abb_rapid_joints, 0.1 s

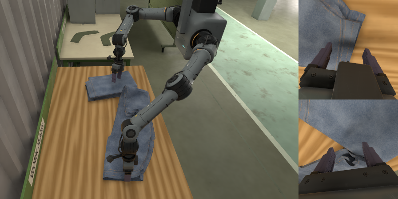R joints 83 26 -107 94 -60 -9 10, 490 -84 934, 10 14 -98, -55 -82 -17, 70. L joints 76 51 -123 41 -51 25 -95, 485 621 857, 0 0 -100, 11 99 0, 82. Torso joints 518. Base. Camera 592 1172 1810, -22 -74 -64, -97 19 12
T_ROB_R: MoveAbsJ [83.3,26.2,-107.2,93.8,-60.3,-9.0,9.5], vmax, fine, tool0;
T_ROB_R: g_MoveTo 70.2;
T_ROB_L: MoveAbsJ [75.7,51.1,-123.2,41.5,-50.9,24.5,-94.6], vmax, fine, tool0;
T_ROB_L: g_MoveTo 81.7;
Set_torso [518.3];
Set_base [0.0,0.0,0.0];

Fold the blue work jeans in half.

T_ROB_L: MoveAbsJ [73.3,49.5,-123.6,38.1,-48.9,27.0,-95.5], vmax, fine, tool0;
T_ROB_L: g_MoveTo 74.7;
